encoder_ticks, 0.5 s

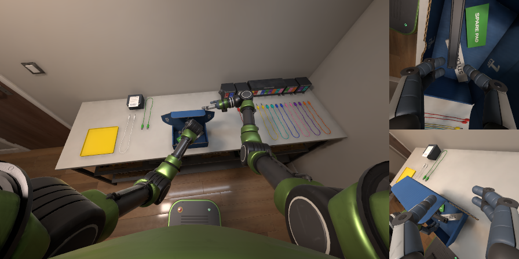R joints 7 33 58 75 -102 40, 709 -90 1054, 42 67 -61, 64 -70 -32, 68, tips 0 -43 145, 12 42 146, -12 42 147. L joints -27 15 76 -31 -63 -122, 583 15 884, 4 -7 -100, 93 37 2, 34, tips 0 26 145, 12 -25 146, -12 -25 146. Torso joints 747. Base. Head 0 58. Camera 104 -1 1739, 53 0 -85, 0 -100 0
2124,2426,2714,2901,888,2501,68,0,-43,145,12,42,146,-12,42,147,1740,2218,2917,1697,1336,657,34,0,26,145,12,-25,146,-12,-25,146,747,0,0,2048,2048,2708

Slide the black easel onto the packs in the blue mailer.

2124,2425,2716,2901,887,2502,67,0,-42,145,12,41,146,-12,43,147,1773,2269,2781,1793,1378,611,34,0,27,145,12,-25,146,-12,-25,147,747,0,0,2048,2050,2707
